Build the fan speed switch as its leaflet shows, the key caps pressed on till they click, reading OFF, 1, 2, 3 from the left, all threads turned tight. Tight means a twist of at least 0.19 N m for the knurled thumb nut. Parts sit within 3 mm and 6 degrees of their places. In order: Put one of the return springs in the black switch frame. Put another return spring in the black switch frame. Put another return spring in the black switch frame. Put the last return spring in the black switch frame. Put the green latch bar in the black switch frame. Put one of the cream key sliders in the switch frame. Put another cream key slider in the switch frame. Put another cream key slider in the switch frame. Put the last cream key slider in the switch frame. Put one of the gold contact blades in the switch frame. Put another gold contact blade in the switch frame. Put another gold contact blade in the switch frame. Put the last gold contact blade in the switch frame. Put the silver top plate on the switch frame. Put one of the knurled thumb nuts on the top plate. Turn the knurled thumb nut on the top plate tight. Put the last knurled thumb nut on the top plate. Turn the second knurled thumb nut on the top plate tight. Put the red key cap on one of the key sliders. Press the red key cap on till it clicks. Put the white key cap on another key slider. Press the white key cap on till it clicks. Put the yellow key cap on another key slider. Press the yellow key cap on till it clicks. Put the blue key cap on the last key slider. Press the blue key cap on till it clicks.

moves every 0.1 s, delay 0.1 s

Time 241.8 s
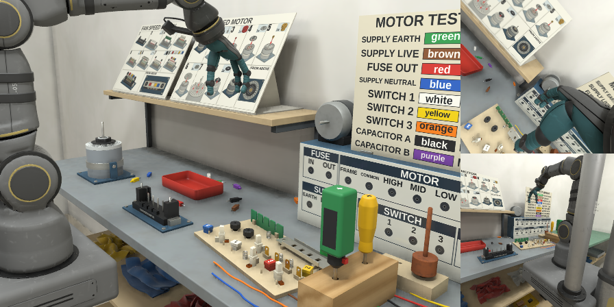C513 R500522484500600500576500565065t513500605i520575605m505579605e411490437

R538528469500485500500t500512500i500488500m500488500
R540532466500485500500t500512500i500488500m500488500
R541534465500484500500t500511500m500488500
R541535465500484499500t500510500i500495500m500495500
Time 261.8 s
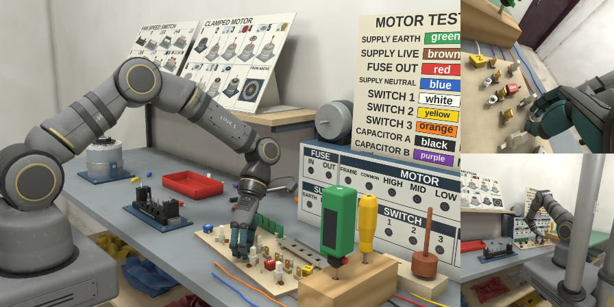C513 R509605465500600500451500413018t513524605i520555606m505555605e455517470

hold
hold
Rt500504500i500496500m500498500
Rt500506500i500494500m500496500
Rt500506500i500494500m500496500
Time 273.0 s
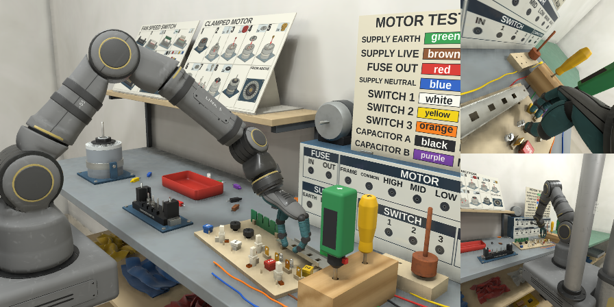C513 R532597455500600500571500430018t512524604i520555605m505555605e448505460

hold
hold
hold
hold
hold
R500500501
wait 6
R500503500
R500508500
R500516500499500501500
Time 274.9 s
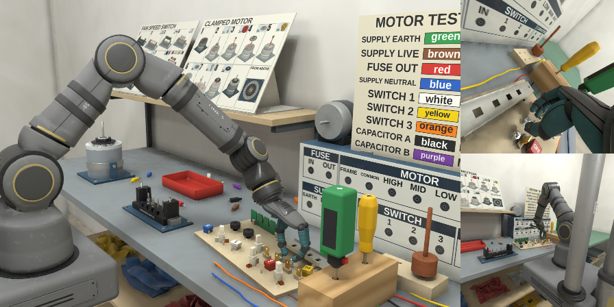C513 R532602456500600499571500430018t512524604i520555605m505555605e450508462

hold
R500502499
hold
hold
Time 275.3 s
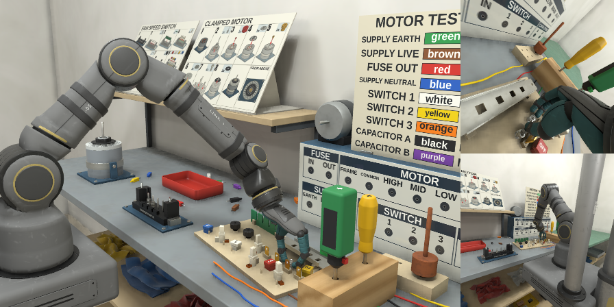C513 R532605456500600499571500430018t512524604i520555605m505555605e451509463

hold
Rt501503500i500498500m500498500
Rt501505500i500496500m500496500
Rt500505500i500495500m500496500
Rt500505500i500495500m500495500
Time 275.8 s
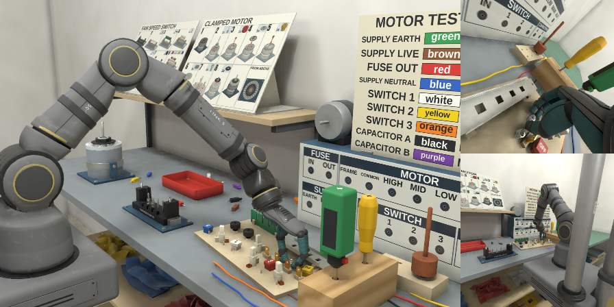C513 R532605455500600499571500430012t513527604i520552605m505552605e451509463

Rt500504500i500495500m500495500
Rt500504500i500495500m500495500
Rt500499500i500495500m501500500
Rt500504499i499499499m500499499
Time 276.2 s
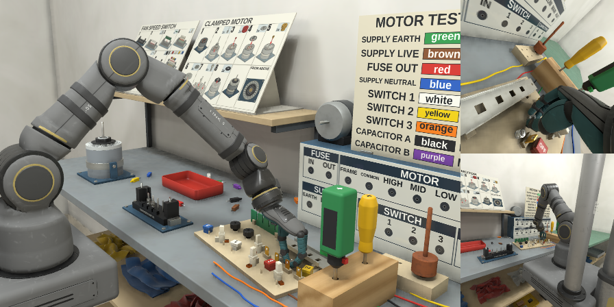C513 R532605455500600499571500430004t513530605i520547606m505548606e451509463

R500499500
R500493501t501506498i500500499m500497499
R497486503500499500500i500498500
R489476510500497500500t500504499
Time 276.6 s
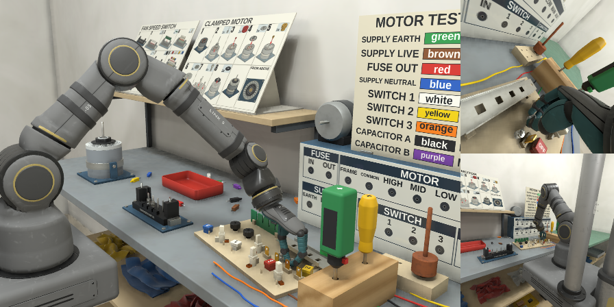C513 R532604456500600499571500430004t513531604i520548605m506548605e451509463

R479468519500495500500i499497499
R468465530500492500500
R459466538500490500500
R454471544500489500500
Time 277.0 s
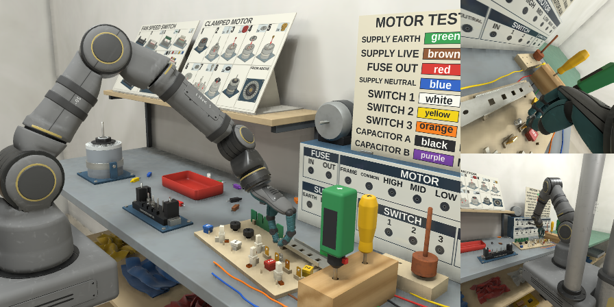C513 R525595462500600499576499434003t513531605i520547605m506547605e444503461

R451475546500488500500
R449479548500488500500
R448482549500487500500
R447485549500487500500
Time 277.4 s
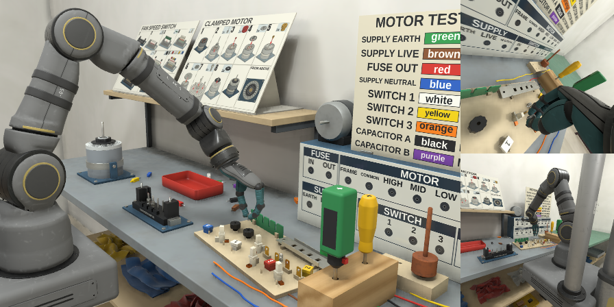C513 R510587477501600500583499445003t513531605i520547605m506547605e431496457

R447487549500487500500
R447489549499487500500
R447490550499487500500
R447493550499487500500
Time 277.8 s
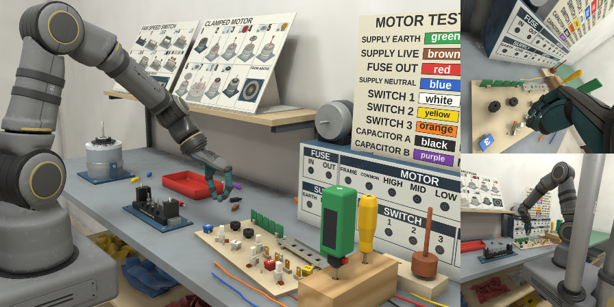C513 R493582492502600499590498457003t513531605i520547605m506547605e423493454

R447495550500487500500
R446497550500487500500
R446500550500487500500
R447504550500487500500
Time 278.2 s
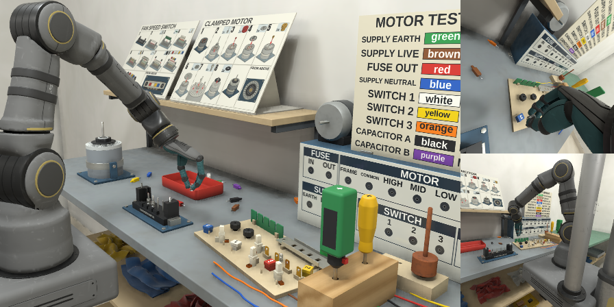C513 R476581508503600499596497471003t513531605i520547605m506547605e419492454

R448508549500487500500
R452515545500488500500
R458521539500490500500
R470523528500493500500
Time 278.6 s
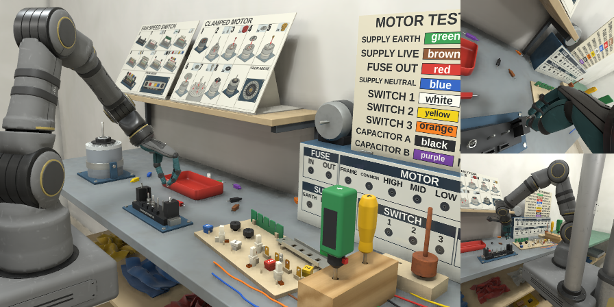C513 R460584524503600499599496484003t513531605i520547605m506547605e418494461

R481521517
R491515508
hold
hold
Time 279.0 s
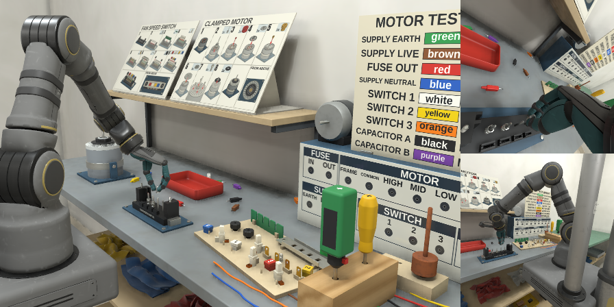C513 R453590529504600499599496488003t513531605i520547605m506547605e417497468

hold
R501500499500499500500
hold
hold
R501499500
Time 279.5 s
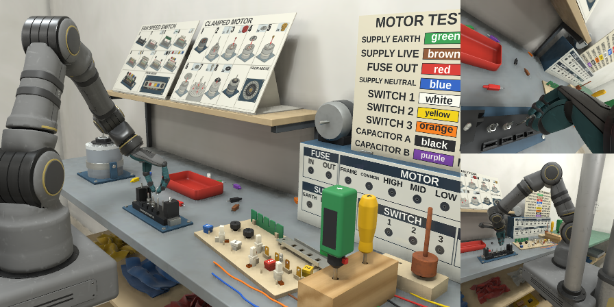C513 R453591530504600499599496489003t513531605i520547605m506547605e417497468

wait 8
R501500499
hold
hold
R501501499
R502503499
R502505499501500500500
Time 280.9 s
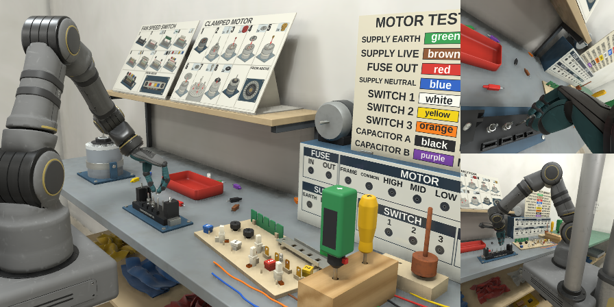C513 R453591529504600499599496489003t513531605i520547605m506547605e417497468

R502507499
R501509499
R500512500
R501516500
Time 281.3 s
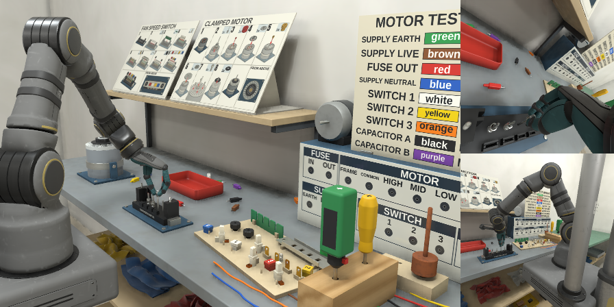C513 R453593529504600500599496489003t513531605i520547605m506547605e417498469

R501519500e505506511
R501519500
R500517499
R501511499
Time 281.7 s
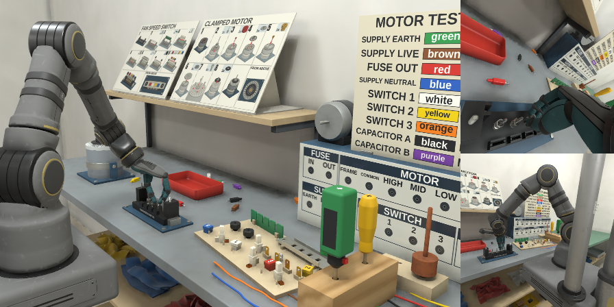C513 R453599530504600500599496489003t513531605i520547605m506547605e418499472

hold
hold
hold
hold
Rt499502499i500499500m500499500
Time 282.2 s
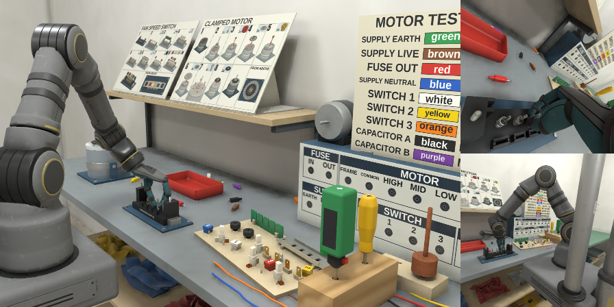C513 R453601529504600500599496489003t513531605i520547605m506547605e419500474

Rt500501500i500499500m500499500
Rt500499500i500501500m500501500
Rt500498500i500502500m500502500
Rt500498500i500503500m500503500
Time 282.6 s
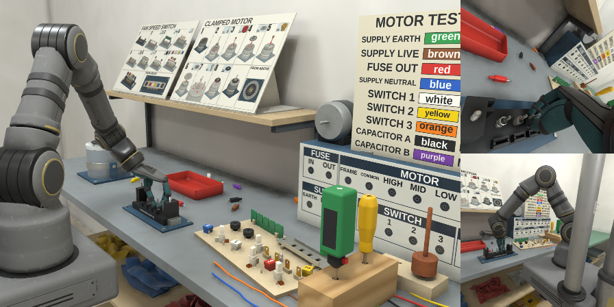C513 R453601529504600500599496489006t513529605i520548605m506548606e419500474

Rt500497500i500503500m500503500
Ri500503500m500503500
hold
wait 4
R500494500t500497500i500503500m500502500
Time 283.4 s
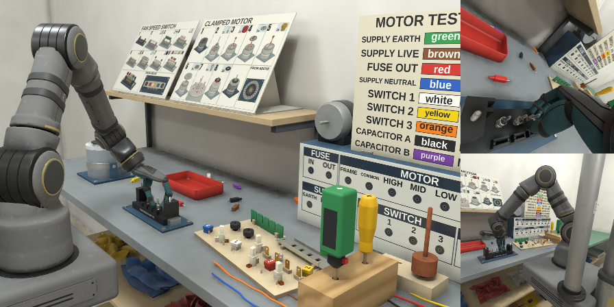C513 R453601529504600500599496489013t513527605i520552605m506552606e419500474

R501488499
R504478498
R509470495500498500500
R516461490500494500500
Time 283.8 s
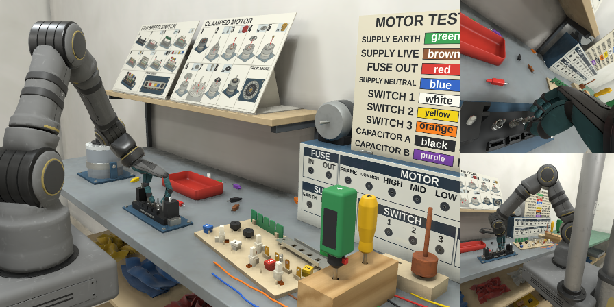C513 R454597529504600500599496490018t513524605i520555605m506554606e418499472

R524454484499489500500
R531454478499483500500
R537459473499478501500
R540467470499474501500
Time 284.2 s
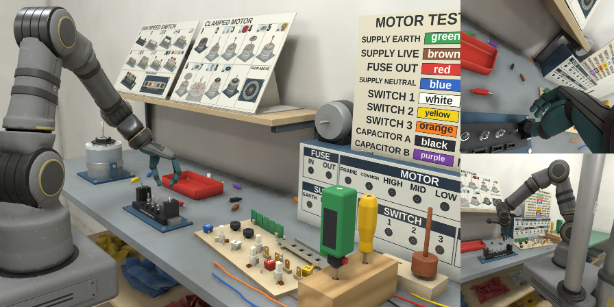C513 R461583524504600500600496502018t513524605i520555606m506554606e418494460

R542474469499471501500
R542482467499469501500
R542487467499467500500
R539492469499469500500
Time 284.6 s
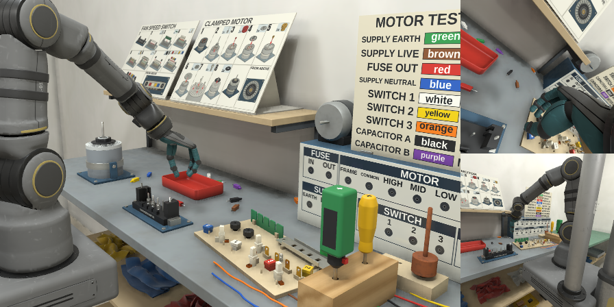C513 R474576515501600499594499533018t513524605i520555606m506554606e416490446

R536495471500472500500
R533497474500474500500
R532500475500476499500
R531501476500476499500
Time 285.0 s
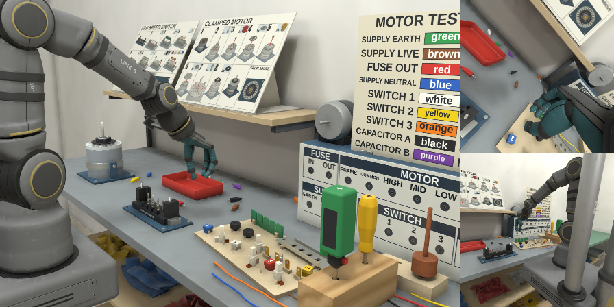C513 R484574506500600499580500561018t513524605i520555606m506554606e415490440

R531503475500476499500
R533505473500473500500
R536506471500470499500
R540508469501468499500e532511539
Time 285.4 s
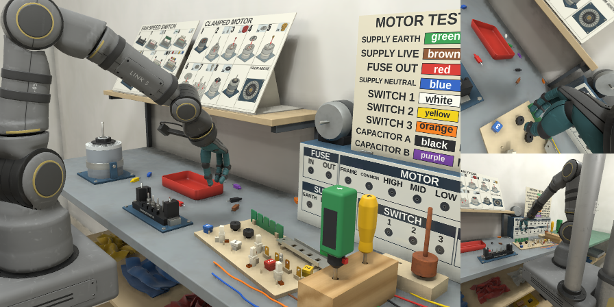C513 R494576497499600498561502579018t513524605i520555606m506554606e419490443

R541509468502467499500
R542512466502467499500
R541515465501467499500
R540519463501468500500
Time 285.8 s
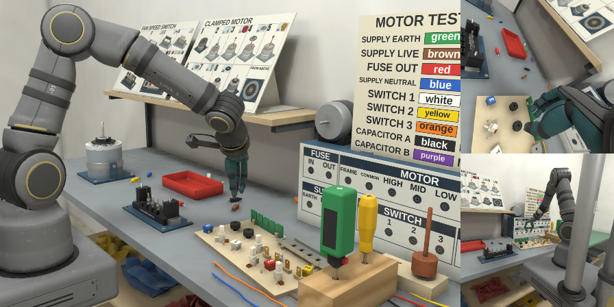C513 R507579487500600499530501596018t513524605i520555606m506554606e431495455

R538522462501468500500
R537525460501470501500
R535527460500472501500
R531529461500476501500
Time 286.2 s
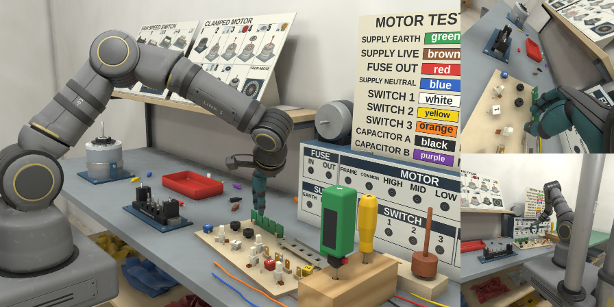C513 R519586475500600500495500600018t513524605i520555606m506554606e450506459

R526529463500481500500
R518525470500487500500
R510519479
R505511488e509513497
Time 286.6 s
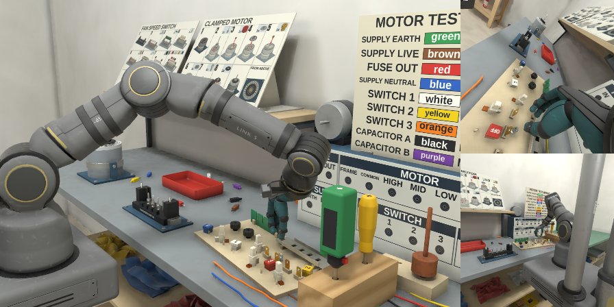C513 R527594464499600500475500597018t513524605i520555606m506554606e464519455

hold
hold
hold
hold
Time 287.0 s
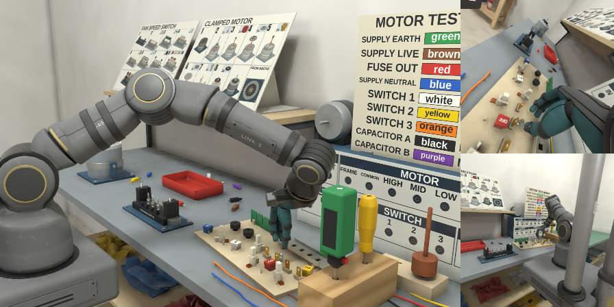C513 R528597462500600500474500596018t513524605i520555606m506554606e467523454

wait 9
R499503501
R499508501501499500500
R499516501
R499522500
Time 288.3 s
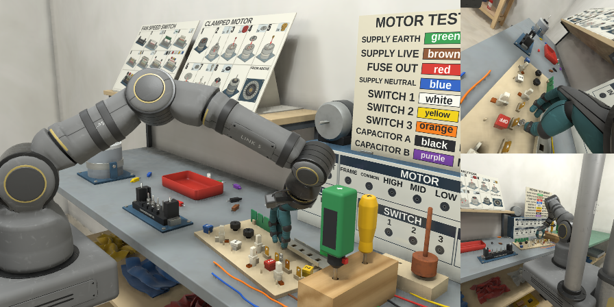C513 R528598462500600500473500596018t513524605i520555606m506554606e467523454

R499521500
R499518499
hold
hold
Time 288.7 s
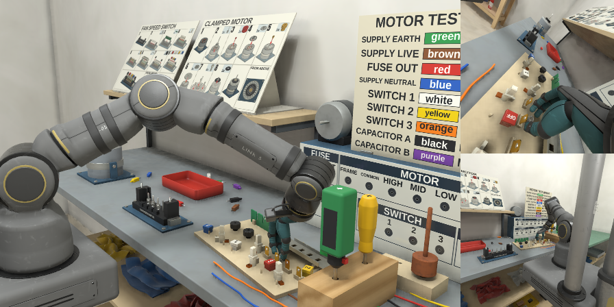C513 R527604462500600500473500596018t513524605i520555606m506554606e468525454

R500502500
hold
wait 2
Rt500505500i500496500m499496500
Rt500507500i500494500m499494500
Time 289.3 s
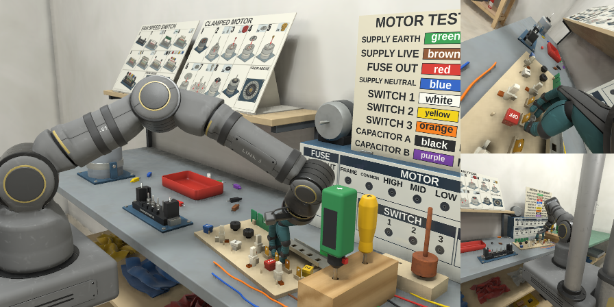C513 R527605462500600500473500596018t513524605i520555606m506554606e468526454

Ri500494500m500494500
Rt500506500i500494500m500494500
Rt500506500i500494500m500494500
Rt500501499i500493499m500498499
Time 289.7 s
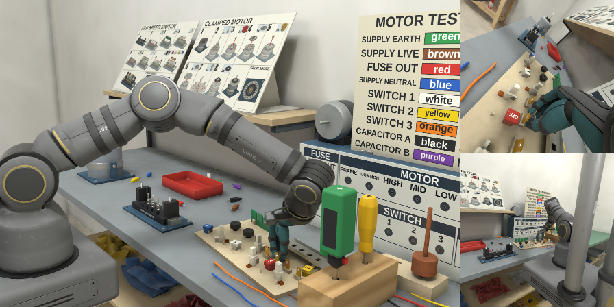C513 R527605462500600500473500596005t513530605i520548606m505548606e468526454

Rt500505498i499497499m500498498
Ri499499499
R500499500
R500493501
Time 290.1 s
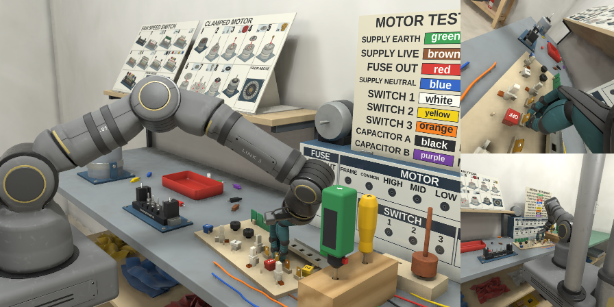C513 R527605462500600500473500596003t512531605i521546606m505547605e468526454

R498486502
R492474507500501500500
R484464514500502500500
R473459524500504500500e467461514
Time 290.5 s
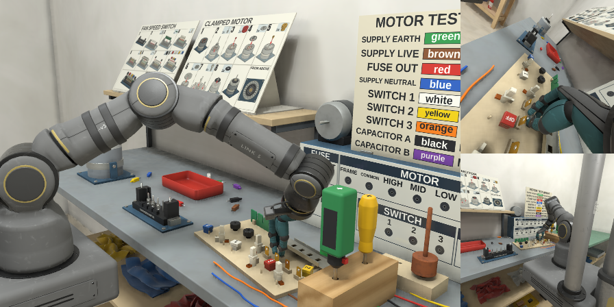C513 R527602462500600500473500596003t513531605i521547606m505547605e467524454

R463460532501506500500e458456515
R455466539501507500500
R451472543501508500500
R448478546501508501500
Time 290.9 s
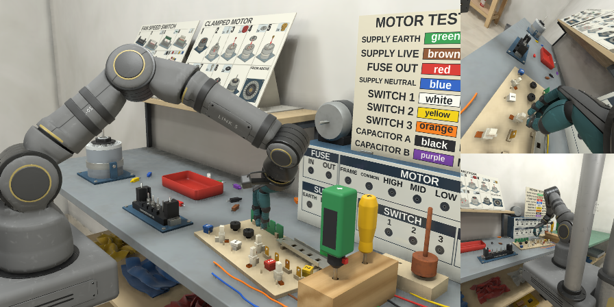C513 R517589471501600501479499598003t513531605i521547606m505547605e455510458

R447483547501508501500
R446488547501508501500
R445491547501508501500
R445494548501508501500
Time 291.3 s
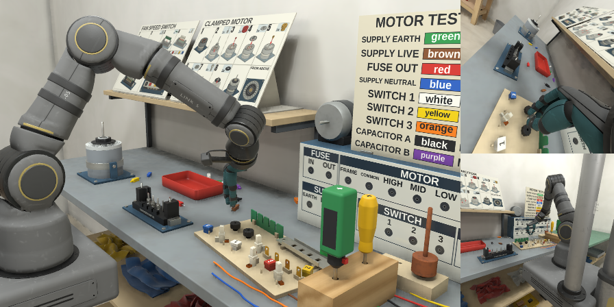C513 R500583486501600502488499599003t513531605i521547606m505547605e438498458

R445496548501508501500
R445499548501508501500
R446502548501508500500
R446505547501508500500
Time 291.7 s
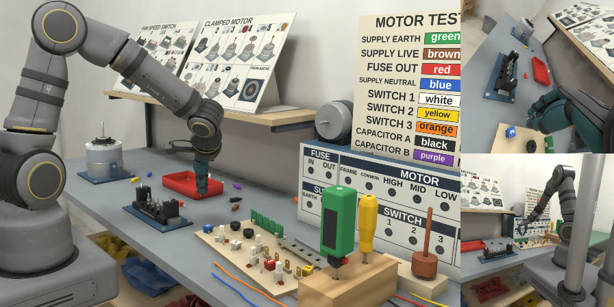C513 R483582502500600502497498600003t513531605i521547606m505547605e426493451

R447508547501508500500
R450513543501508501500
R456518538501507501500t502505499i499497499
R468520528501505500500
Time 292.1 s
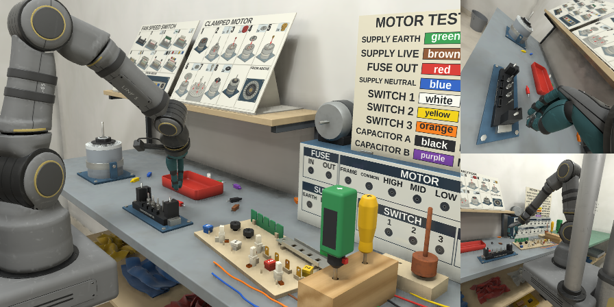C513 R466584517501600503506497600003t513531605i521547606m505547605e420491448

R480518517501503500500
R491513508
hold
hold
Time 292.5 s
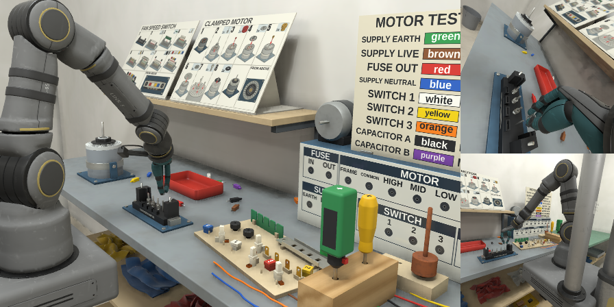C513 R458590524501600504511496599003t514531605i520547606m505547605e420492452

hold
hold
hold
Rt500504499m500499500
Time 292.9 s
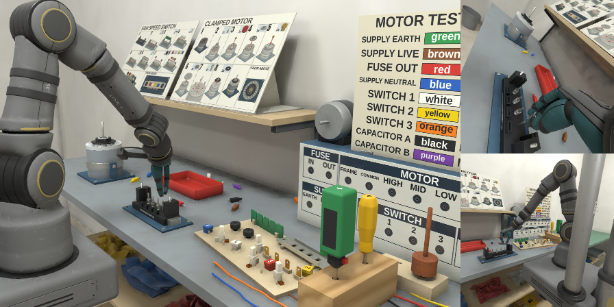C513 R457591524501600504511496599003t514531605i520547606m505547605e420492453

hold
hold
hold
hold
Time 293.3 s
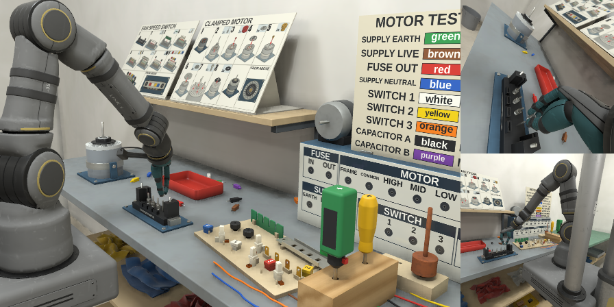C513 R457591524501600504511496599003t513531605i520547606m506547606e420492452

hold
R501502500
R501504500500500501500
R501505499
R501506499500500502500
R501509499
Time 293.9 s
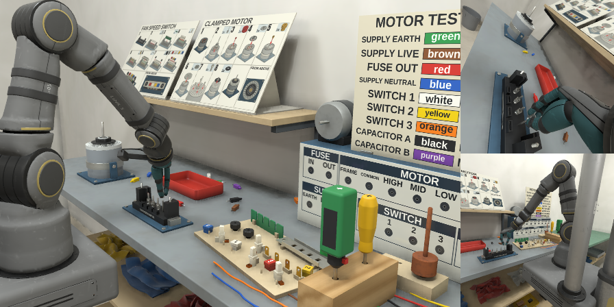C513 R457592524500600504511496599003t513531605i520547606m506547606e420492453

R501512500
R501516500
R501518500e503505517
R501519499
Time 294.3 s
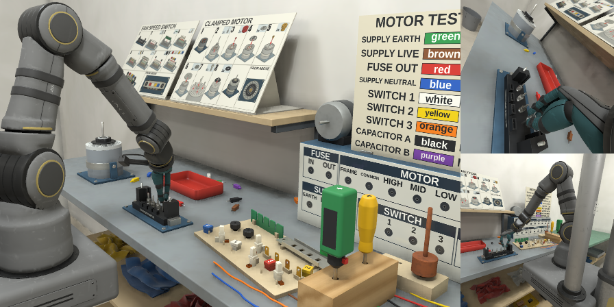C513 R458596524499600504511496599003t513531605i520547606m506547606e422493456

R501517499
hold
R501506500
hold
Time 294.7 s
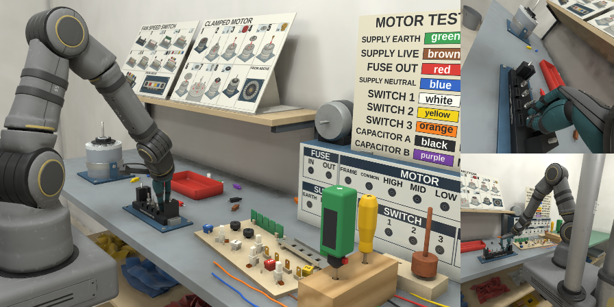C513 R458601524499600504511496599003t513531605i520547606m506547606e423495461

hold
hold
hold
Rt500502499i499499499
Rt500499500i500499500m500499500
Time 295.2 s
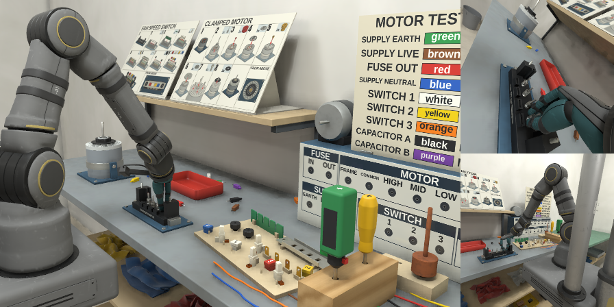C513 R458601524499600504511496599003t513531605i520547606m506547606e423495462

Ri500501500m500501500
Rt500499500i500502500m500502500
Rt500498500i500503500m500503500
Rt500497500i500503500m500504500
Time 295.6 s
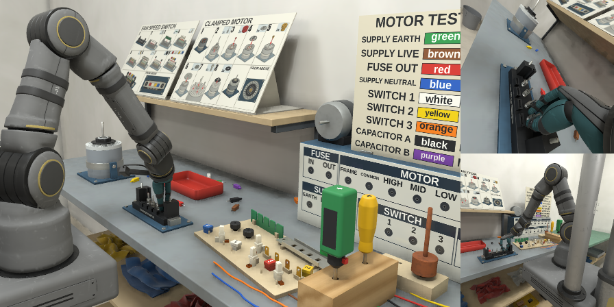C513 R458601524499600504511496599006t513529605i520549606m506548606e423495462

Rt500496500i500504500m500504500
Rt500498500
Ri500501500
hold
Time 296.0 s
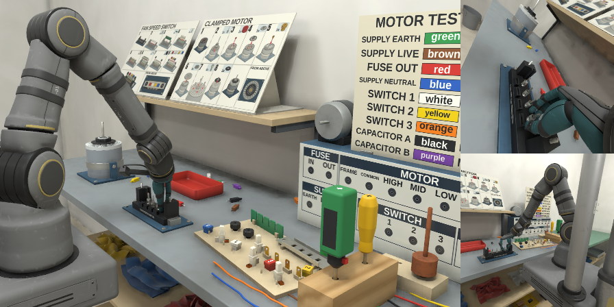C513 R458601524499600504511496599014t513526605i520553606m506552606e423495462

hold
hold
R501493500t500500499m500500499
R501487499
R502477499500501500500
